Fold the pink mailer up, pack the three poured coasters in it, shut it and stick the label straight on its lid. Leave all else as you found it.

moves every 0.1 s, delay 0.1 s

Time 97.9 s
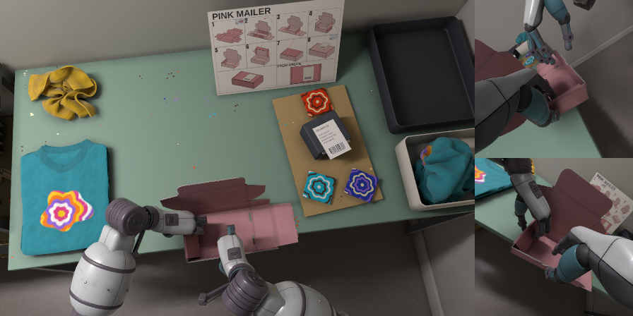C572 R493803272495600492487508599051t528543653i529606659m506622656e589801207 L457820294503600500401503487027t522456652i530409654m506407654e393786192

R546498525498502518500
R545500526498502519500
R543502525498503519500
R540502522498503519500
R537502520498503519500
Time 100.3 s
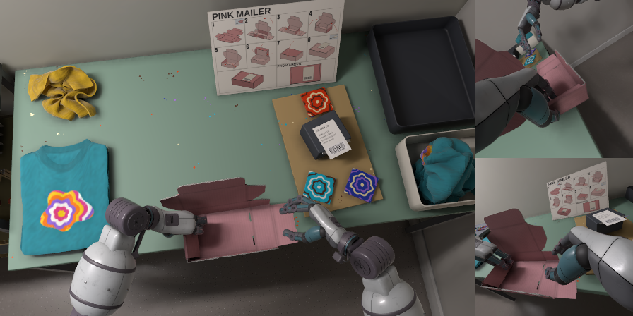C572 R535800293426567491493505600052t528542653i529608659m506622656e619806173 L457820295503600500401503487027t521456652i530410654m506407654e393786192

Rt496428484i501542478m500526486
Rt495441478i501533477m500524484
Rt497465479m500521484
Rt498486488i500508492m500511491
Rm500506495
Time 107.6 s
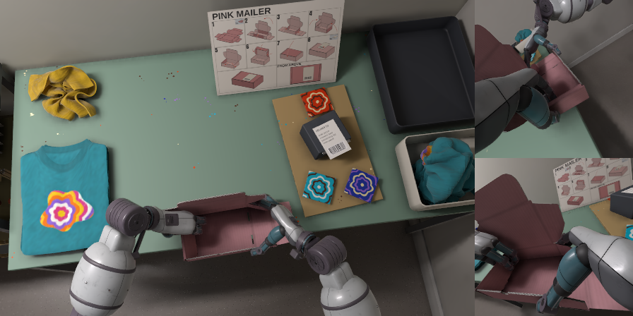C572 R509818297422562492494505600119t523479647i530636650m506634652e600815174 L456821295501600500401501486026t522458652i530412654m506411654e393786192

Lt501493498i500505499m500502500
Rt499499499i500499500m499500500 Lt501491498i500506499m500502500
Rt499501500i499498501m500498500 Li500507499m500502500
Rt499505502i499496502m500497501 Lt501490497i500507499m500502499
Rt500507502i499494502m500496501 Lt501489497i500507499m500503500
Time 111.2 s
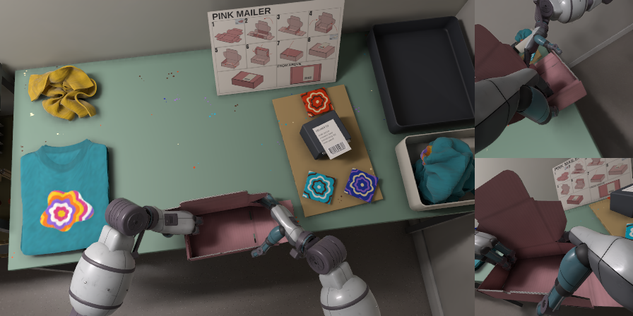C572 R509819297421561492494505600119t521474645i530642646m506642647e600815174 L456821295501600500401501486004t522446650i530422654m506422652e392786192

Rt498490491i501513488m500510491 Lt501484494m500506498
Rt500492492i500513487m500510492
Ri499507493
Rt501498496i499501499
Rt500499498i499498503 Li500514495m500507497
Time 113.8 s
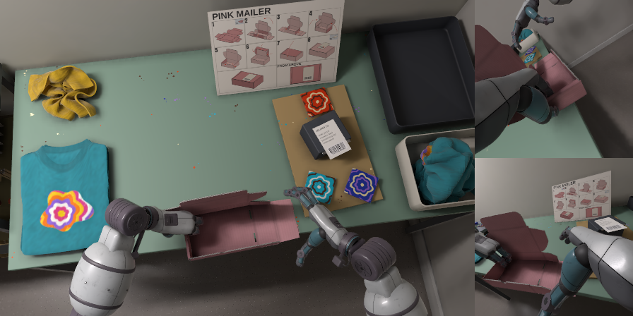C572 R535798292430571493489500599119t521459632i530657634m506657635e622803174 L456821295502600500401502486003t522446651i530422654m507423652e392786192

Rt568559509i504511494m500515499
Rt577597488i506513492m501524496
Rt543618460i505513490m501524492
Rt485610451 Lt500485494m500508496
Rt467570465i502505496
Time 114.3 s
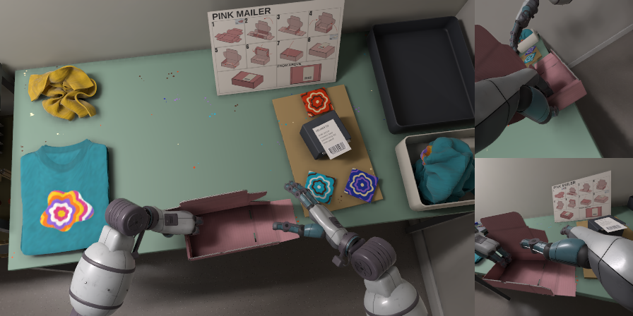C572 R535798292430571492489500599082t610578614i536674623m506687628e622803174 L456821295501600500401501486003t522446651i530422654m507423652e392786192

Rt481525488i500500501m500501499
Rt492497506i494479520m499482515
Rt491477517i488440536m499427529
Rt477462517i489406531m501382497
Rt463451505i497409510m503396454
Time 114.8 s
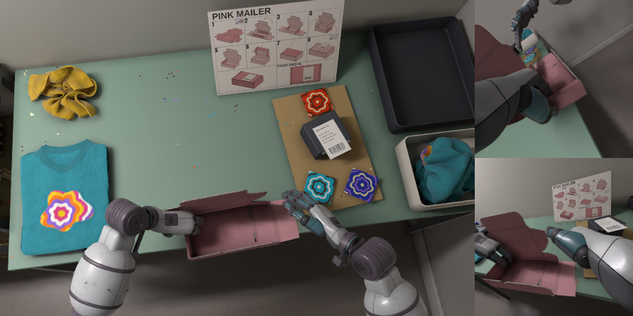C572 R535798292430571492489500599006t574609606i527634651m506635654e622803174 L456821295501600500401501486003t522446651i530422654m506423652e393786192

Rt462457493i501445497m502447441
Rt475471492
Rt489488494
Rt496497496i501495499m500499497
Rt498498498i500496499
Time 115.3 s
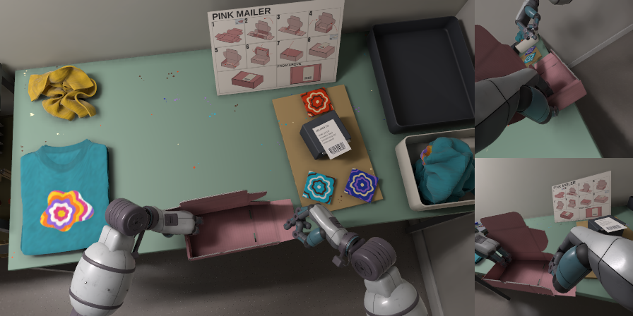C572 R536798292430571493489500599000t533557603i526562654m508555594e622803174 L456821295501600500401501486003t522446651i530422654m506423652e393786192

Rt498498498i500495498
Ri500498499
Rt498500499i500499500 Lm500509496
Ri500501501
Rt499500499
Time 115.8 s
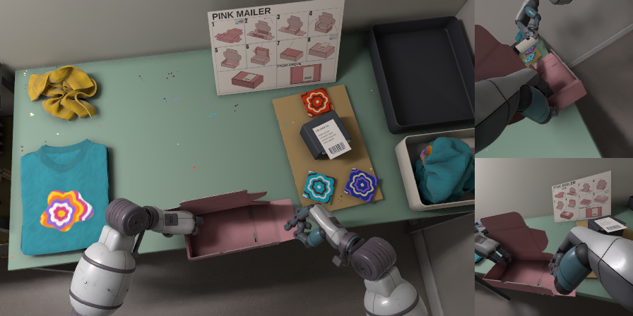C572 R535798292430571493489500599000t530555600i526560654m508554593e622803174 L456821295501600500401501486003t522446651i530422654m506423652e393786192

hold
R495500499501500498500 L498506500
R482499495503500494500 L495506501500501500500
R468498490505500489500 L492506503500503500500
R457497487507500485500 L488505504499503501500t500486495m501510495
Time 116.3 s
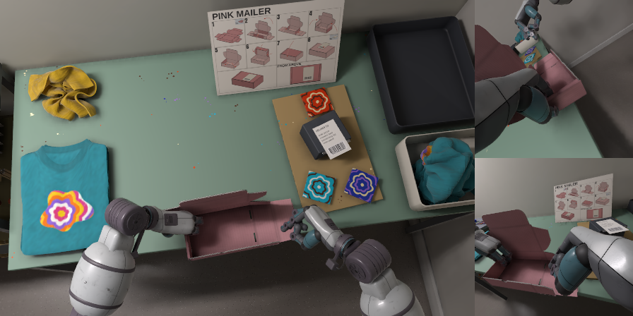C572 R531797291434575494489498599000t530554600i526560654m508554593e621804175 L455821295502600500401502487003t522446651i530422654m506423652e392786192

R451497485508500483500 L488505505499503501500
R449498485509500482500 L488506504500503500500
R448498487509500482500 L489506504500503500500
R445499489509500483500 L489506504500503501500
R442501492509500483500 L490506504
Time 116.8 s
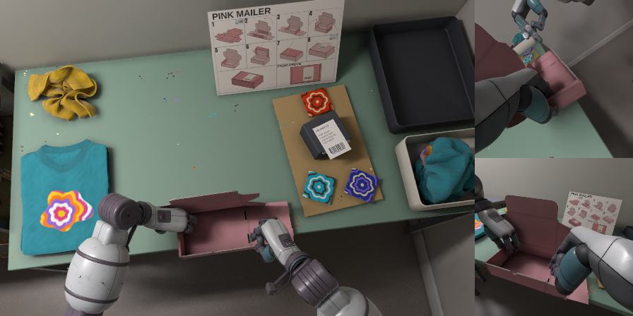C572 R507797284459591507487487598000t530554600i526560654m508554593e609807184 L450821297502600500400502493003t522446651i530422654m507423652e392784194

R441503495509501484500 L493506502499501500500
R444503498509501486500 L496506501499501500500
R452503499508501488500
R465502499506501491500 L498506500500500501500
R482502500
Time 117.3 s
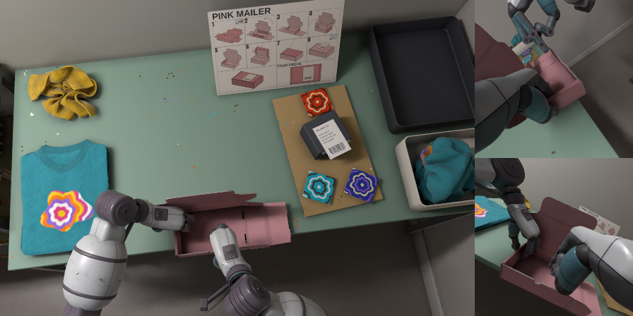C572 R481799283483596522484476596000t530554600i526560654m508554593e585809196 L448821298502600499400502495003t522446651i530422654m507423652e392782195

R495501501
hold
hold
hold
hold
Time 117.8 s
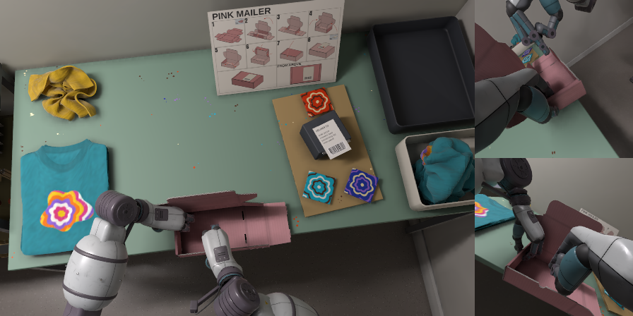C572 R479799283485596523483475595000t530554600i526560654m508554593e580809198 L449821298501600500400501495003t522446651i530422654m507423652e392783195

hold
hold
R489504500506499501500
R477508500513499502500
R468511499517498503500e494511484
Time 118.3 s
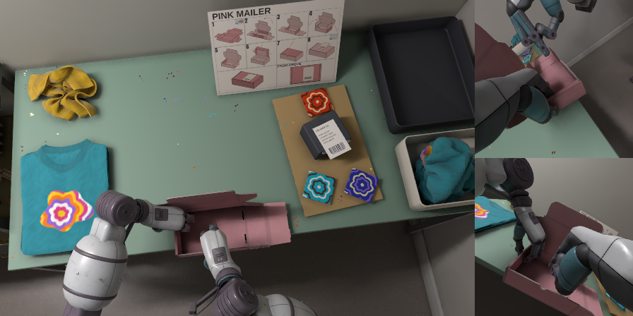C572 R476800283484595528483470594000t530554600i526560654m508554593e580810197 L449821298501600500400501495003t522446651i530422654m507423652e392782195

R465510499518498504500e492511483
R464512499516498503500e487511484
R465513499513498503500e483511486
R470513500508499502500e483508490
R477514500e485505494
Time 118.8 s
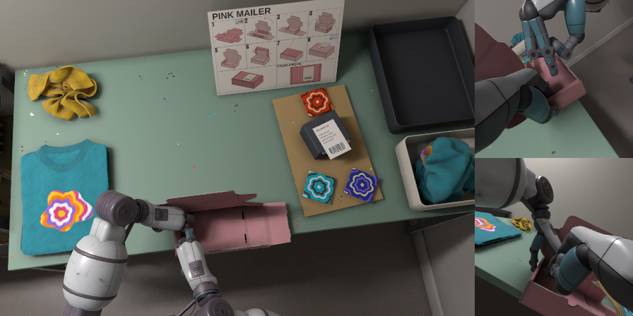C572 R459805283479583551482446582000t530554600i526560654m508554593e574815190 L448821298501600500400501495003t522446651i530422654m507423652e392783195

R486513500
R494514500
R498512501
R500513501
R500513501
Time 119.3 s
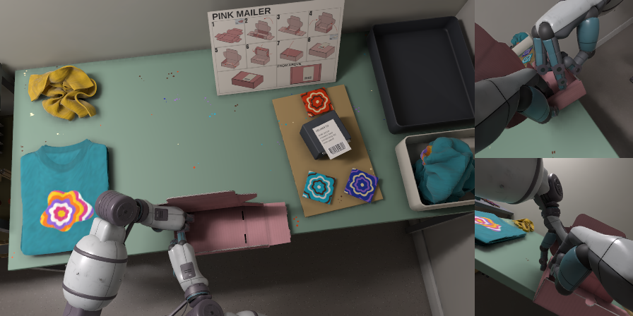C572 R454811283478582552483444581000t530554600i526560654m508554593e570817187 L448821298501600500400501495003t522446651i530422654m507423652e392783195

R500514500
R500515501
Ri500497499
hold
Ri500495498
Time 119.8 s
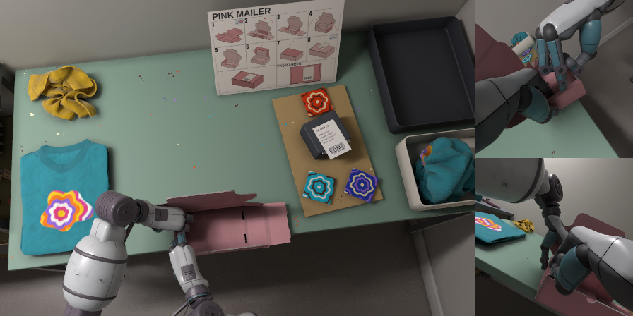C572 R454811282477582553483443580000t530555600i525563655m508554593e570818185 L448821298501600500400501494003t522446651i530422654m507423652e392782195

Ri501494498 Lt499488496i499511497m500508496
R500515504 Lt499492497i499508498m500506498
R500517504 Lt499494498i500506498m500504498
Ri501494498 L498507501t500495499i500505499m500504499
Lt500497499m500503499
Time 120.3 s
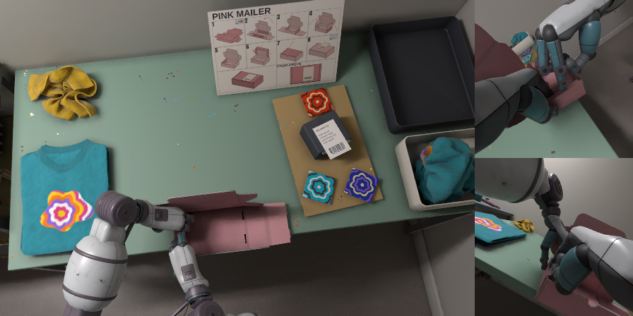C572 R454811283477581553483443580000t530555600i525562654m508554593e570818185 L448821298501600500400501494005t522447651i530421654m507422652e392783195

Ri501493498 L499507501t500498499i500505499
Lm500503499
Ri501492497 L499508500t500499500i500505499
Ri501491497 Li500504499m500502499
hold
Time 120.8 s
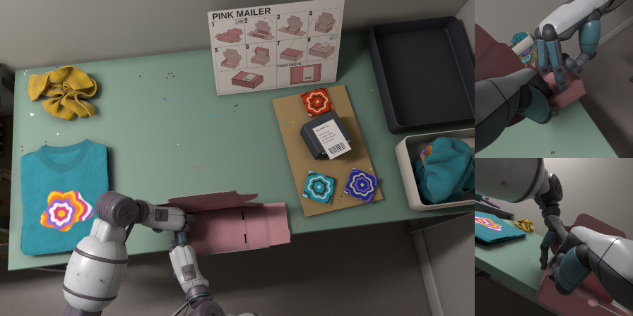C572 R454812283477581553483443580000t530555600i525563655m508554593e570818185 L449822298501600500400501494006t522448652i530421654m506422653e392783195

L498507501i500503499
Ri502489496
hold
Ri502489496
Ri502488495
Lt500499500i500502500m500501500
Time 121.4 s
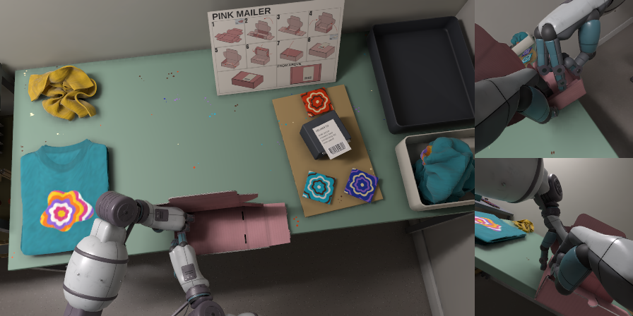C572 R454812283477581553483443580000t530555600i525562654m508554593e570818185 L449822298501600500400501494006t522448652i530421654m506422652e392783195

R499514503 Li500501500
R499512502i502490496 L499506501t500501500i500499500m500499500
R499510502i502490497
R499508502 L500505501t500501500i500499500m500499500
R499507502i502489496e501498503 Lt500501500i500499500m500499500
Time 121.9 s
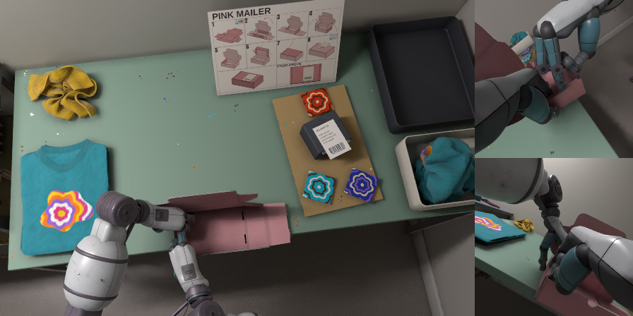C572 R454812283477582553483443580000t530555600i526562654m508554593e570818185 L448823298501600500400501494008t522449652i530420654m506421652e392783195

R499504501499500499500i502486495e501498504 L501501501t500504500i500497500m500497500
R501495501e501497505 L501500500t500512500i500493500m500492501
R506486501e503496506 L501500500t500518501i500491500m500489501
R522483503e518494505 L501499500t500515501m500492501
R540488506i500499500e535493502 Lt500509501i500498500m500497501
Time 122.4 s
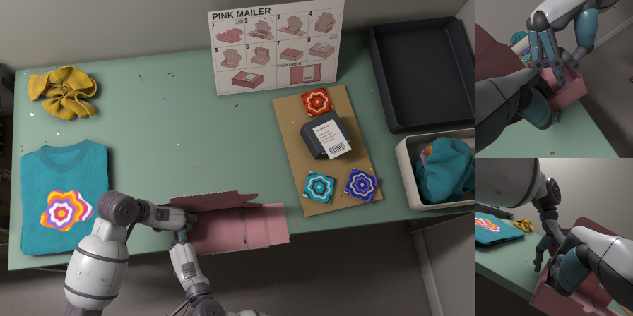C572 R455808284478582553483444581000t530553600i527556652m508554593e571817187 L449823298501600500400501494032t522464653i530412654m506411653e393783195

R550497509i500501500e545493498 L502500500
R551504511i499502501e546492495 L502500500t500502500i500502500m500502500
R543509510i499502501e540492493 Li500503500m500502500
R533508509e530493494 Lm500503500
R517505505i500501500e516496497
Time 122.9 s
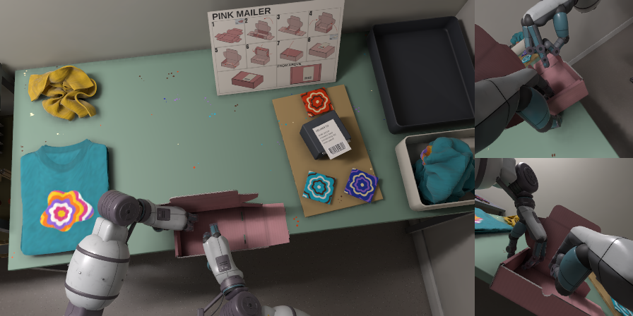C572 R479807288478582552483444581000t530554600i526559653m508554593e591813186 L450822298501600500400501494037t521469653i530413654m506411654e393783196

R506503502 Lm500502500
R500501500
Ri500499500
Ri500498500
Ri500500501
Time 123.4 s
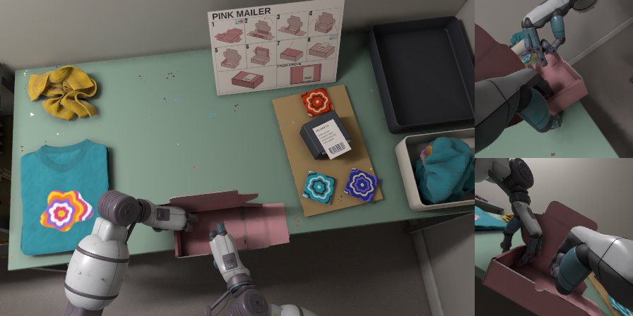C572 R482808289478582552483444581000t530555600i526560654m508554593e595812185 L449822298501600499400501494036t521470653i530414654m506414654e393783196

R500500499
L500501499
hold
R500501499
L500500500
hold
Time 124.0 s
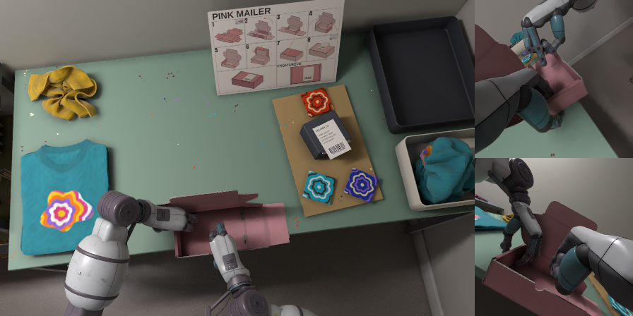C572 R482808289478582552483444581000t530555600i526561654m508554593e595812185 L449822298501600499400501494036t521470653i530414654m506414654e393783195

hold
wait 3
R508497500494495500500 L500489500
R516494501489491499500 L501478500
R522491502487488499500 L502468500500499501500e492488504
R521494500485487500500 L504468497500497501500
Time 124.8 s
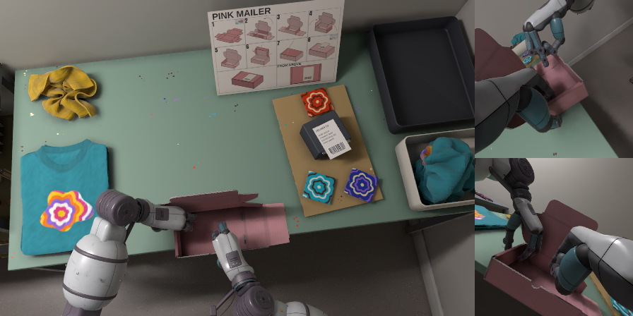C572 R484807288476586545478450583000t530555600i526561654m508554593e601808189 L449818298501600500400501494036t521470653i530414654m506414654e392782196

R521492500485487500500 L505467492499491503500
R521492500484488500500 L509470486499486505500
R523493501484489501500e534461520 L512476483499482505500
R526494503483490503500 L514482483499481503500
R529496505483492506500 L517489484499482499500
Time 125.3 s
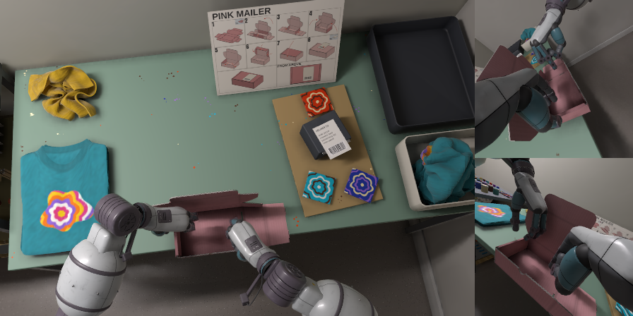C572 R495804287469594516460472587000t530555600i526561654m508554593e619791199 L453802293495600498403495477036t521470653i530414654m506414654e387779194

R530498506483495508500 L520493485499483495500
R530501508483499509500 L522499487500484491500
R530502509484502511500 L522501489501485488500
R529505508485504512500 L521503489501486487500
R529506508486505511500 L519502490502487488500
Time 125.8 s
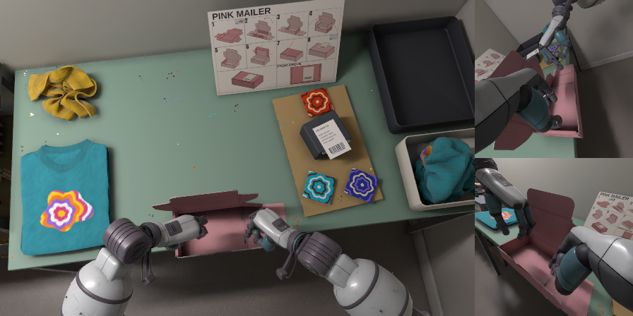C572 R509803289456589488457491590000t530555600i526561654m508554593e631780200 L463799286505600497414503448036t521470653i530414654m506414654e386786185

R529506508486505511500 L513502494501492493500
R529506508486506511500
R529506509486506512500
R528507508486505511500
R528506508486505511500
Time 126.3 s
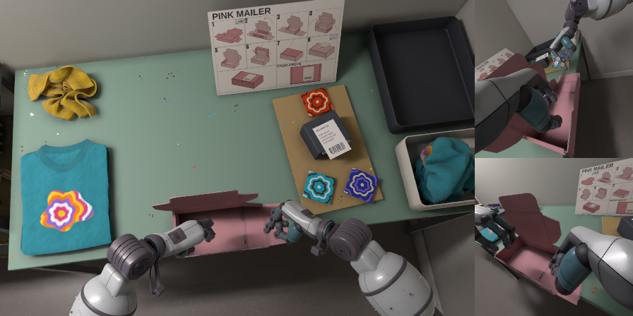C572 R523805292437573473466506594000t530555600i526561654m508554593e637779193 L469799283517599500422513439036t521470653i530414654m506414654e387792179

R528506507486506511500
R527507507486506511500
R525506506488505510500
R515504504492503506500e502500497 L500500500
R505502501497501502500
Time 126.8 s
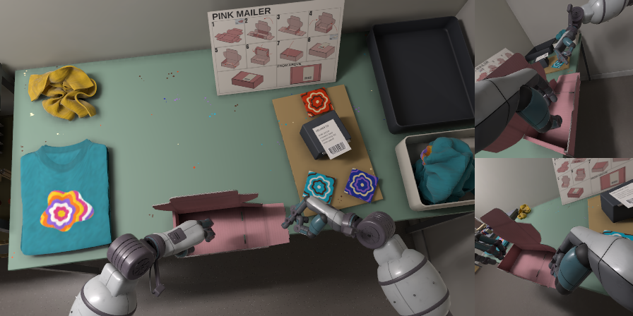C572 R537807296421551465473523593000t530555600i526561654m508554593e639780189 L469800283517599500422513439036t521470653i530414654m506414654e387792179

hold
hold
R500500500
hold
Lt505498501i500495501m500499501
Lt535482497i501475501m499485503
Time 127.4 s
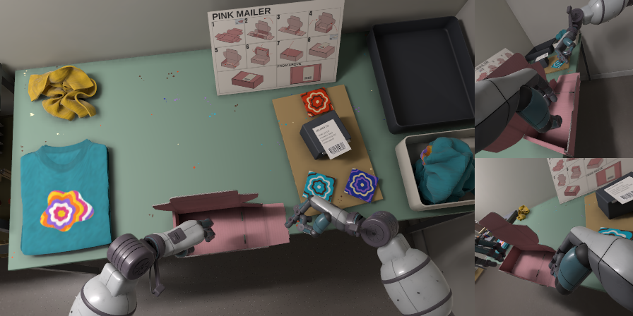C572 R538807296420548464473524593000t530555600i526561654m508554593e639780188 L469800283516599500422513439036t521470653i530414654m506414654e387792179

Lt559458482i504441490m499448503
Lt556437461i506430476m500426491
Lt523429448i506446471m501427474
Lt493443455i504472479
Lt482467475i502489490
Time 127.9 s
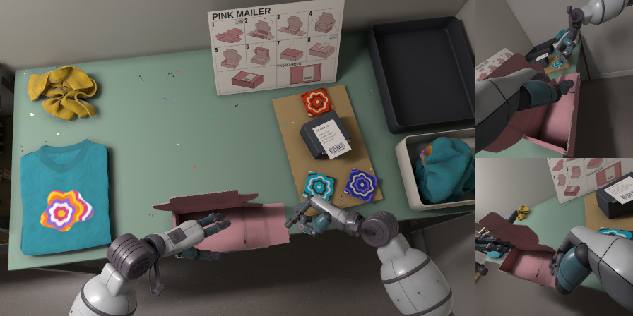C572 R538807296420549464473524593000t530555600i526561654m508554593e639780188 L469800283516599500422513439048t592405616i535337634m506336647e387792179

Lt490489491i499501501m500497497
Lt497507507i492528522m499525516
Lt494526516i487567533m499582518
Lt482542516i492595523m501615478
Lt466551503i498580506m503589444
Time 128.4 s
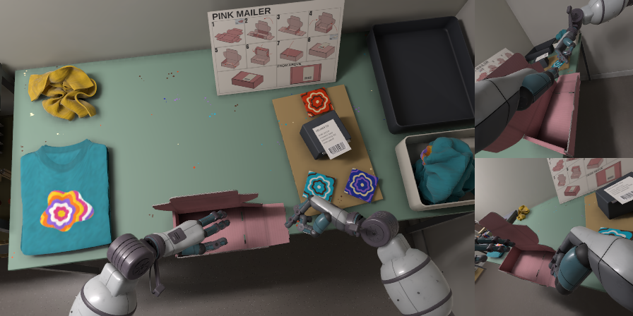C572 R538807296420549464473524593000t530555600i526561654m508554593e639780188 L469800283516599499422513439006t573384602i528359649m505356653e387792179

Lt466544493i501544496m502538450
Lt476529492
Lt488510494i500505498m501502492
Lt493502495i501504499m500501494
Rt500500503i500503501 Lt498500498i501504499m500500496
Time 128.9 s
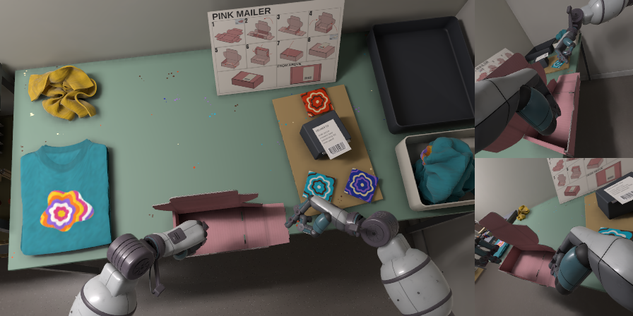C572 R538807296420549464473524593000t530555600i526561654m508554593e639780188 L469800283516599500422513439000t533445604i525437655m508446597e387792179

Rt499498521i499517504m500502513 Lt498500498
Rt495478546i498543504m498513538 Lt498500498
Rt493444548i502557500m497548555 Lt499499498
Rt494440528i505543497m498571543 Lt499499498
Rt497457506m500559519
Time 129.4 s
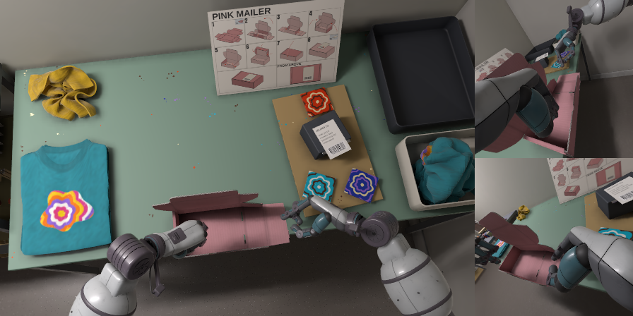C572 R538807296420549464473524593033t525531647i525600659m506570636e639780188 L469800283516599500422513439000t530446601i526439654m508446593e387792179

Rt499481497i503515496m501528502
Rt499492498m500509499 Li500501500
hold
hold
hold
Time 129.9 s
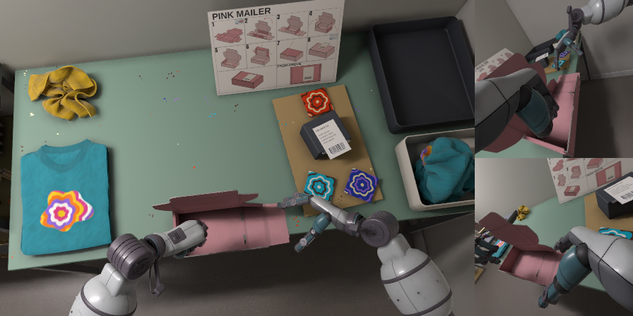C572 R538807296420549464473524593119t521486652i530626655m506630654e639780188 L469800283516599500422513439000t530446600i526440654m508446593e387792179

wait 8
R496505507499500502500 L502507508504495498500
R491510514498499503500 L503515517509491497500
R486516522498499504500 L504523522511488496500
R484517527498499505500 L504523524513487495500
R485517524498500505500 L505529522512487496500
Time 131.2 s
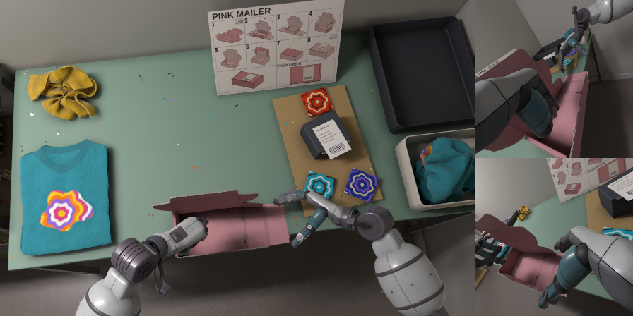C572 R535810301419545463471525592119t521486652i530626655m506630654e633783193 L470804289519598510429521433000t530446600i526440654m508446593e390797175

R489512518498500504500 L505533518510489497500
R495507510 L504535510507494498500
L501534504504497499500
L500527501
L500521500
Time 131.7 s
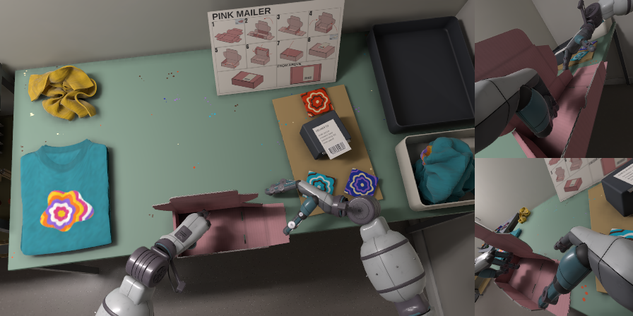C572 R530816309417539461469526591119t521486652i530626655m506630654e623788199 L472820297522594526441534427000t530446600i526440654m508446593e397806166

L500517500
L501515499
L500511499
hold
hold
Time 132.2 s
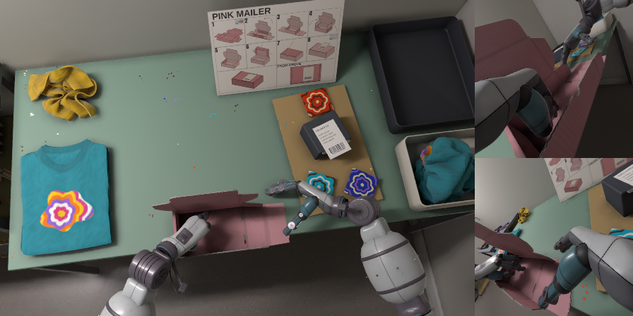C572 R530815309417539461469526592119t521486652i530626655m506630654e623788199 L472826297522593528442536427000t530446600i526440654m508446593e398808163

Li500501500
hold
hold
R500500503
Li500502499
hold
